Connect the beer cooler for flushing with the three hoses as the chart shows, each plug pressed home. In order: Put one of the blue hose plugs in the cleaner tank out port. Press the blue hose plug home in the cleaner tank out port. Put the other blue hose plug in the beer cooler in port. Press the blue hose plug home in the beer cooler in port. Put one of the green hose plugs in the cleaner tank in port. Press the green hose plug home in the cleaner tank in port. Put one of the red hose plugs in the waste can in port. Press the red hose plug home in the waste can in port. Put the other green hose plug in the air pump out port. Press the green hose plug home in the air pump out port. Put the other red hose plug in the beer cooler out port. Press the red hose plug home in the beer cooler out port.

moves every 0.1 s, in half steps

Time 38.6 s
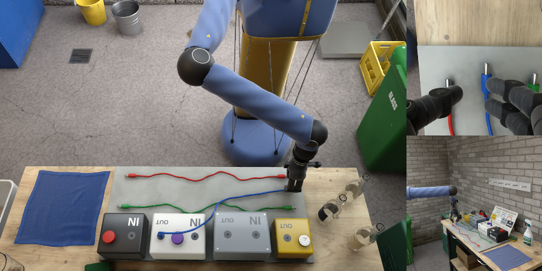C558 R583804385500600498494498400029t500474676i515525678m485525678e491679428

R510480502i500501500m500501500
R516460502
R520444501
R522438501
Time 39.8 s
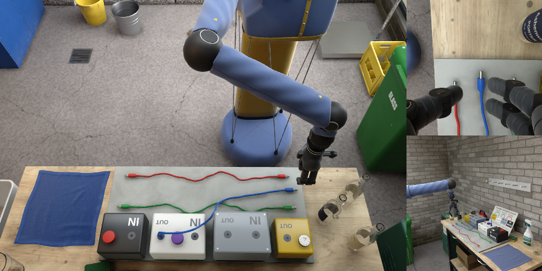C558 R591784384500600498494498400030t500474676i515525678m485525678e497662427

hold
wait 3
R500498502
hold
hold
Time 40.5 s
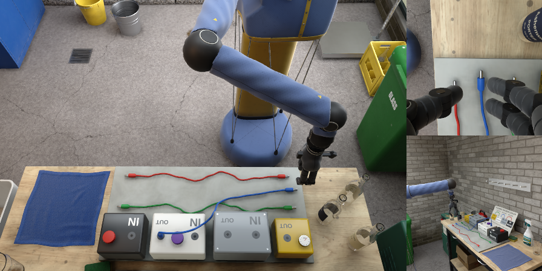C558 R591784384500600498494498400030t500474676i515525678m485525678e497662427

hold
R488512500t500502500i500498500m500499500
R475528494498498500500t500506499i500495499m500495499
R464544491498496500500t500502499i500498499m500498499
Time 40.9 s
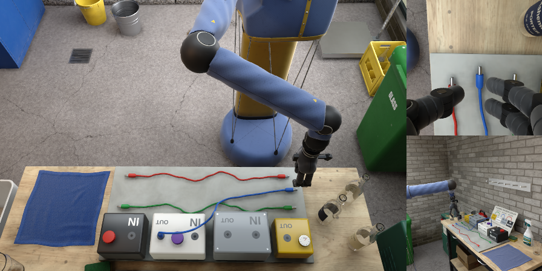C558 R587788383500600497495497400024t500477676i515523678m485523677e495664428

R464554491500494500500t500498500i500501500m500500501
R474554490500496500500m500502501
R484550490498496500500t500498501e502530498
R493542493
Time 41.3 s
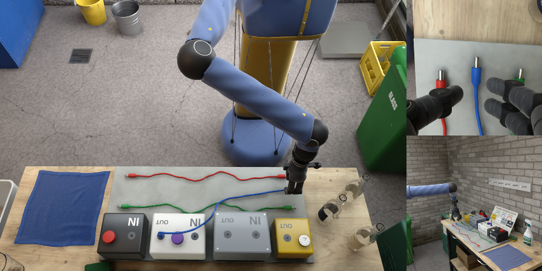C558 R581800380500600498499498400028t500474676i515524678m485524678e492671428

R499532496
R500518500
hold
hold
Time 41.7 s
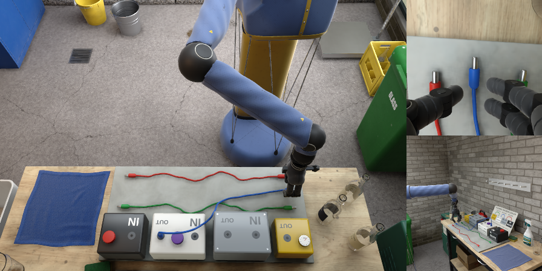C558 R581804380500600497499497400028t500474677i515524678m485524678e493673428

hold
R503498504
R507502503500498500500
R508504503500496500500
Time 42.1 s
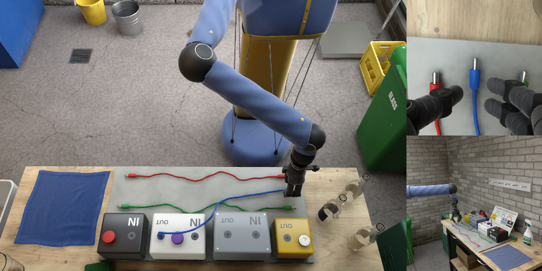C558 R581805380500600497500497400028t500474677i515524678m485524678e493674428

R508504503500496498500
R508504501
R508506501500498498500
R507508503
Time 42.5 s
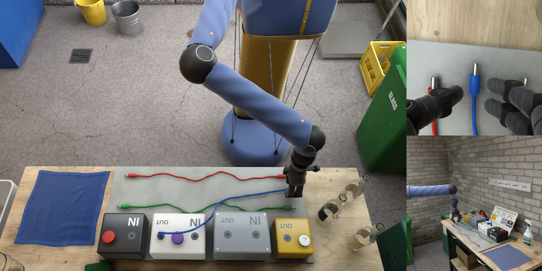C558 R583807380502600497502497400028t500474677i515524678m485524678e493675427

R502508502
R502508502
R502508502
R503510504
